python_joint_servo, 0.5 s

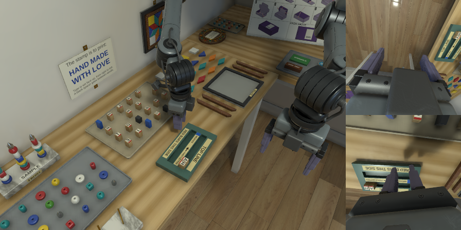R joints -8 15 -34 90 -30 -73 -44, 278 -108 68, 0 1 -100, -95 -31 0, 30. L joints -15 -9 12 115 -35 -100 20, 330 240 216, 0 0 -100, 0 -100 0, 94. Torso joints 771. Base. Camera 778 247 725, -56 -43 -71, -60 80 -1
right.servo_j([-0.136, 0.268, -0.585, 1.574, -0.520, -1.267, -0.767])
right.gripper.move(0.030)
left.servo_j([-0.265, -0.161, 0.206, 2.006, -0.604, -1.743, 0.355])
left.gripper.move(0.094)
torso.move(0.771)
base.move(0.000, 0.000, 0.000)

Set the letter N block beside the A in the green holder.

right.servo_j([-0.477, 0.238, -0.361, 1.757, -0.100, -1.224, -0.344])
left.servo_j([-0.266, -0.158, 0.204, 2.004, -0.604, -1.740, 0.358])
torso.move(0.772)
